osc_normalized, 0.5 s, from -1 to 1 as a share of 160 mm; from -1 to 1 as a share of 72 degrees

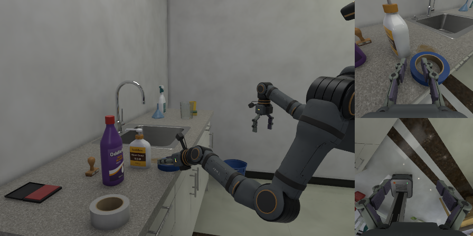R 641 -216 104, 0 0 -100, 0 -100 0, 106. L 657 373 50, 92 17 -35, 18 -98 -1, 37. Camera -251 858 448, 84 -51 -20, -52 -86 0

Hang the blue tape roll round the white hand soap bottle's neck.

[0.000, 0.000, 0.000, 0.000, 0.000, 0.000, -1.00, 0.100, 0.016, -0.086, 0.000, 0.000, 0.000, 0.31]
